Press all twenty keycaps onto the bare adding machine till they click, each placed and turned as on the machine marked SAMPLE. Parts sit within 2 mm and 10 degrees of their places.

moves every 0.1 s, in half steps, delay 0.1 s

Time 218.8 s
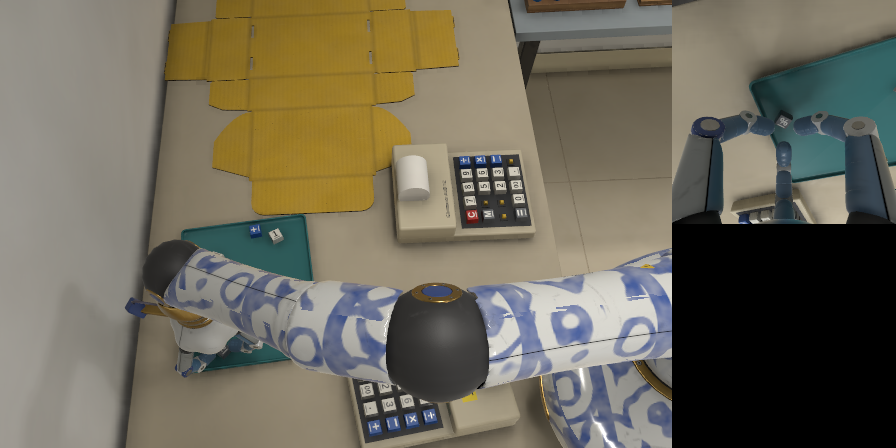C562 R446737332501600501563498577025t500480633i518510633m482510633e512639298

hold
hold
R501512503
R500524504
R499524504
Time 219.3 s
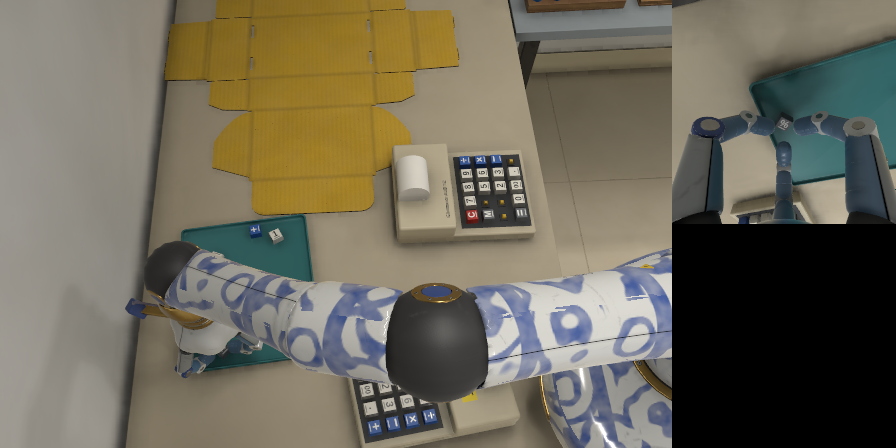C562 R446739332501600501563499577025t500480633i518510633m482510633e512640298

R499516502
R500508500
hold
hold
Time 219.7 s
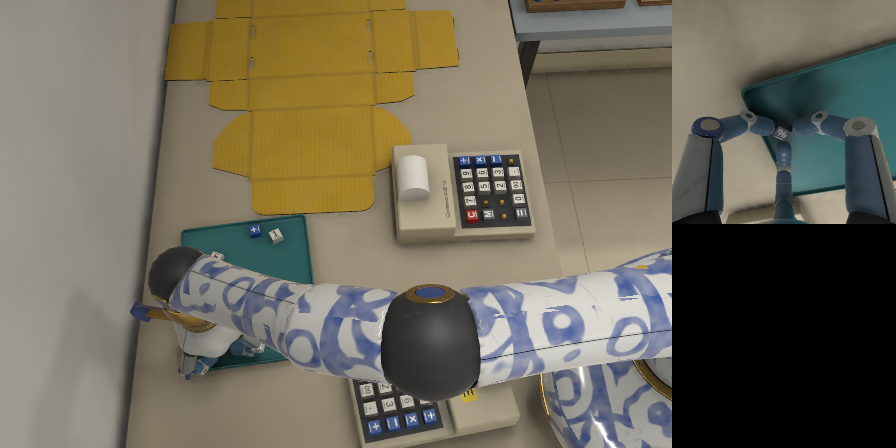C562 R446743332501600501563499577025t500480633i518510633m482510633e511643299

Rt500504500i498499500m502499500
Rt500506500i496497500m504498500
Rm504498500
Rt500504500i496497500m504498500
Rt500501500i498499500m502499500
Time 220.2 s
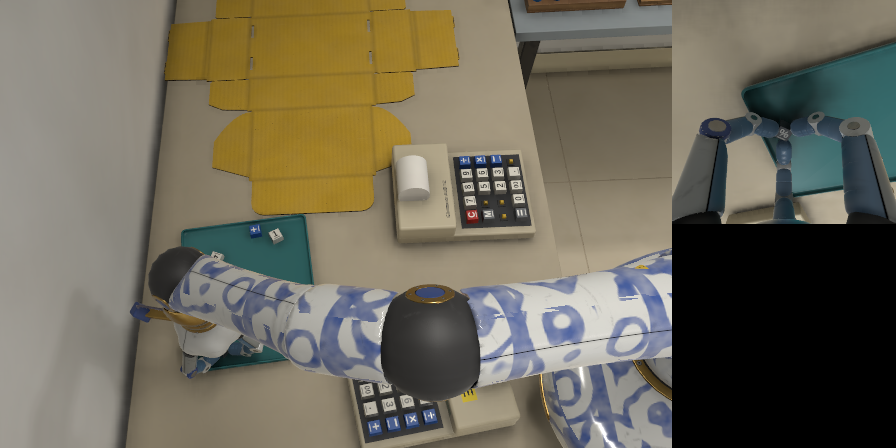C562 R446743332500600501563499577017t500485633i515508633m485509633e511643299

Rt500501499i497499498m503498498
Rt500503497i494497495m506497495
hold
Ri494497496m506497496
hold
